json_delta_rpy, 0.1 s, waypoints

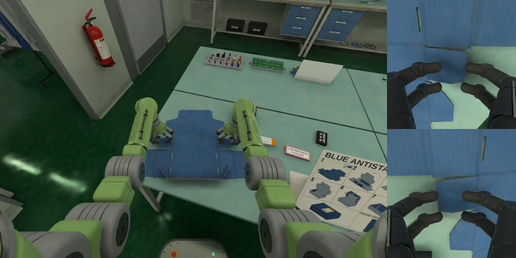R 617 -177 850, 0 15 -99, 2 99 15, 34, tips 19 -27 132, 18 23 131, -18 23 131, -18 -22 130. L 622 164 850, -1 -15 -99, 2 99 -15, 34, tips 18 27 133, 18 -23 130, -18 -23 130, -18 23 131. Base. Head 0 52. Camera 110 0 1603, 62 0 -79, 0 -100 0

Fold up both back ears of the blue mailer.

{"right": {"position": {"x": 0.4, "y": 3.4, "z": -1.5}, "rotation": {"roll": 0.3, "pitch": 0.1, "yaw": -0.1}, "grip": 0.15, "thumb": {"thumb_x": 0.0, "thumb_y": 9.5, "thumb_z": -4.0}, "index": {"index_x": 0.0, "index_y": 0.2, "index_z": 0.1}, "middle": {"middle_x": 0.0, "middle_y": 0.2, "middle_z": 0.1}, "ring": {"ring_x": 0.0, "ring_y": 0.2, "ring_z": 0.0}}, "left": {"position": {"x": 0.4, "y": -3.5, "z": 0.5}, "rotation": {"roll": 0.0, "pitch": 0.1, "yaw": -0.2}, "grip": 0.15, "thumb": {"thumb_x": 0.4, "thumb_y": -10.7, "thumb_z": -4.6}, "index": {"index_x": 0.0, "index_y": -0.6, "index_z": -0.1}, "middle": {"middle_x": 0.0, "middle_y": 0.2, "middle_z": 0.0}, "ring": {"ring_x": 0.0, "ring_y": -0.5, "ring_z": -1.1}}, "base": {"forward": 0.1, "left": 0.3, "turn_left": 0.1}, "head": {"pan": 0.1, "tilt": 0.0}}
